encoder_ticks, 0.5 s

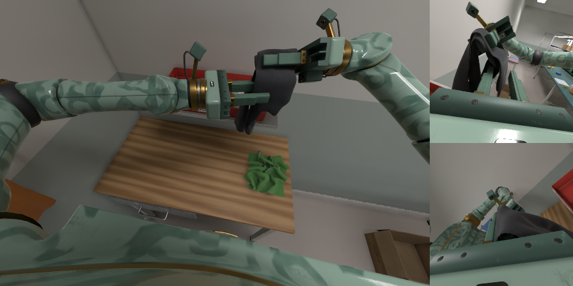R joints 65 34 -55 88 -54 75 -51, 442 -25 1377, -27 96 0, 73 20 -65, 5. L joints 74 47 -85 123 116 1 140, 405 -25 1328, 25 -97 0, -97 -25 1, 30. Torso joints 527. Base. Head 11 54. Camera 92 14 1554, 57 12 -81, 20 -98 0
2785,2438,1427,3053,1437,2900,1473,5,2885,2578,1076,3443,3363,2056,3640,30,527,0,0,2048,2178,2666

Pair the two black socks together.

2794,2438,1430,3059,1439,2896,1487,6,2886,2578,1075,3443,3364,2056,3640,30,527,0,0,2048,2178,2666
